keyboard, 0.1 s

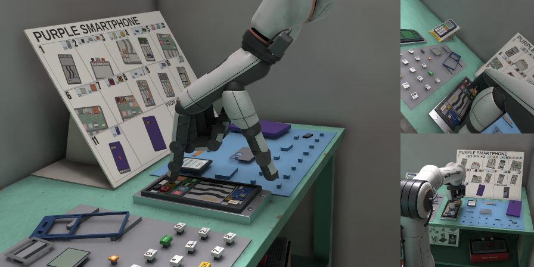R 13 286 708, 5 100 -1, -97 5 24, 98, tips 21 -16 175, 21 144 178, 8 62 105, -14 57 93, -30 55 85. Base. Camera 1098, -2 30 95, 100 5 0

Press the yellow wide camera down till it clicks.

> r4 w2
